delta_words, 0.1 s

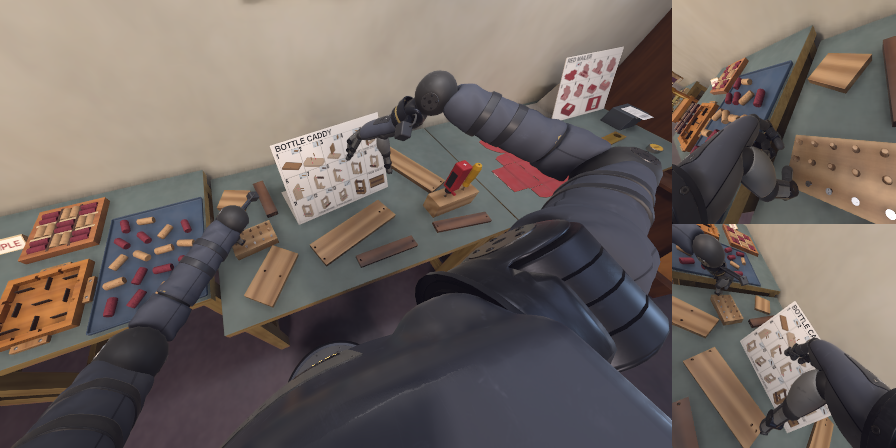R 88 405 476, 0 100 0, -87 0 50, 96, tips 15 -12 123, 21 106 124, 4 106 125, -13 107 122, -28 104 102. L -348 653 378, 0 100 0, 93 0 -38, 16, tips 16 -22 107, 18 -64 108, 7 -43 74, -10 -40 66, -21 -39 60. Base. Head -31 56. Camera 721, 0 83 56, 100 0 0

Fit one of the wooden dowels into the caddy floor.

R right 0t500500500 L left 2 away 1 close 8t501492500i500501500m500500500r500500500l500500500
